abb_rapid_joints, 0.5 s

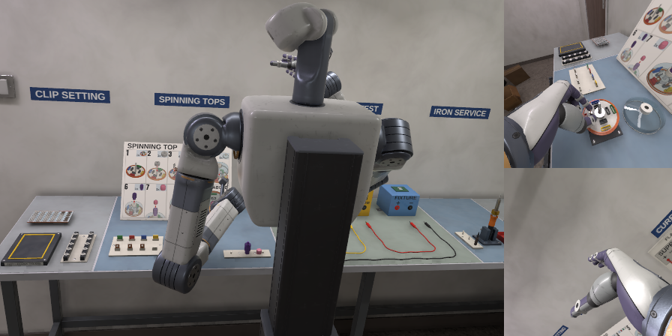R joints 51 16 -27 126 11 -66 119, 570 -32 1430, 50 86 11, 86 -51 8, 96, tips 15 -12 123, 21 106 124, 4 106 125, -13 107 122, -28 104 102. L joints -11 11 -27 118 -43 -100 122, 398 242 871, 47 6 -88, 5 -100 -4, 3, tips 15 -33 124, 16 -59 126, 7 -43 73, -10 -40 64, -22 -39 58. Torso joints 809. Base. Camera -884 260 1594, 92 -14 -35, -13 -99 8
T_ROB_R: MoveAbsJ [50.7,16.3,-27.0,126.3,10.6,-66.3,119.0], vmax, fine, tool0;
T_ROB_R: g_MoveTo 96.0;
T_ROB_R: Set_thumb [14.9,-12.0,123.1];
T_ROB_R: Set_index [21.1,105.6,124.2];
T_ROB_R: Set_middle [3.9,106.3,125.3];
T_ROB_R: Set_ring [-12.5,106.7,121.6];
T_ROB_R: Set_little [-28.1,104.4,102.2];
T_ROB_L: MoveAbsJ [-11.0,11.2,-27.1,118.3,-43.3,-100.3,121.8], vmax, fine, tool0;
T_ROB_L: g_MoveTo 3.1;
T_ROB_L: Set_thumb [15.2,-33.0,124.4];
T_ROB_L: Set_index [15.6,-58.7,125.9];
T_ROB_L: Set_middle [6.6,-43.5,72.9];
T_ROB_L: Set_ring [-10.0,-40.4,63.9];
T_ROB_L: Set_little [-21.6,-39.2,58.3];
Set_torso [809.1];
Set_base [0.0,0.0,0.0];

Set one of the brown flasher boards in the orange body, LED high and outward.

T_ROB_L: MoveAbsJ [-11.1,11.2,-27.0,117.8,-43.3,-99.9,122.2], vmax, fine, tool0;
T_ROB_L: g_MoveTo 0.0;
T_ROB_L: Set_thumb [15.4,-35.9,124.5];
T_ROB_L: Set_index [15.7,-56.5,125.3];
T_ROB_L: Set_middle [6.5,-43.6,73.3];
T_ROB_L: Set_ring [-10.1,-40.4,63.7];
T_ROB_L: Set_little [-20.6,-39.3,58.5];
Set_base [0.0,0.2,0.0];
